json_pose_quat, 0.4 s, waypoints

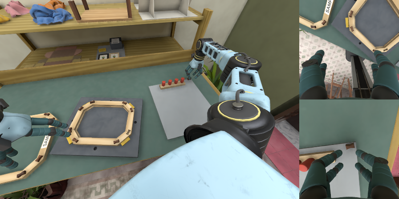R 402 -675 927, 0 1 -100, -52 -86 -1, 30, tips 18 -23 131, 19 23 131, -19 23 131, -19 -23 131. L 385 145 1103, 0 0 -100, 0 -100 0, 112, tips 19 66 131, 19 -66 131, -19 -66 131, -19 66 131. Base. Head -39 52. Camera 112 -49 1428, 48 -39 -79, -62 -78 0
{"right": {"position": [0.402, -0.675, 0.927], "rotation": [0.004, -0.964, 0.268, 0.002], "gripper": 0.030, "thumb": [0.018, -0.023, 0.131], "index": [0.019, 0.023, 0.131], "middle": [-0.019, 0.023, 0.131], "ring": [-0.019, -0.023, 0.131]}, "left": {"position": [0.385, 0.145, 1.103], "rotation": [0.001, -1.000, 0.000, 0.000], "gripper": 0.112, "thumb": [0.019, 0.066, 0.131], "index": [0.019, -0.066, 0.131], "middle": [-0.019, -0.066, 0.131], "ring": [-0.019, 0.066, 0.131]}, "base": [0.000, 0.000, 0.000], "head": [-0.673, 0.902]}

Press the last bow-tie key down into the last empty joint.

{"right": {"position": [0.402, -0.677, 0.922], "rotation": [-0.001, -0.963, 0.271, 0.000]}, "left": {"position": [0.384, 0.145, 1.103]}}
